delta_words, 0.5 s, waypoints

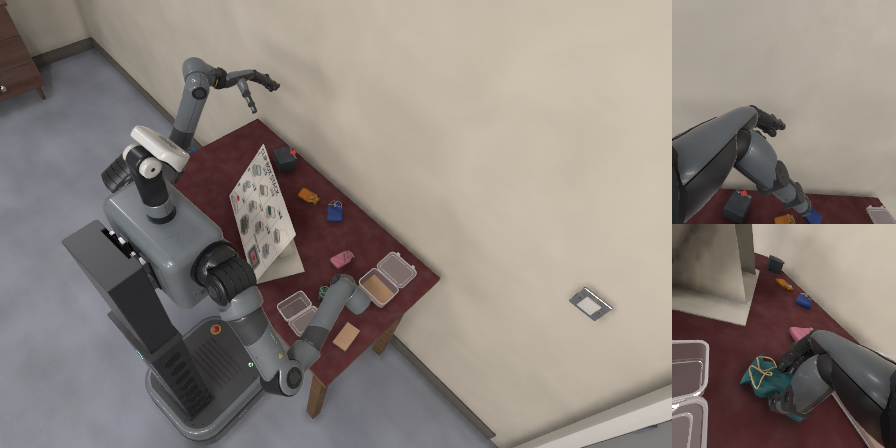R 136 1455 726, -23 97 4, 6 -2 100, 34, tips 17 18 124, 25 67 125, 6 69 125, -13 41 62. L -137 969 1169, 72 62 -31, -50 16 -85, 96, tips 17 13 122, 29 -106 123, 6 -107 125, -18 -107 121. Base. Camera 1476, 8 81 58, 100 -10 0

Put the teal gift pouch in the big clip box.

R down 2 ccw 1 close 4t500502500i500499500m500498499r500500502 L right 0 tipaway 0i500500500m500500500 B500500500
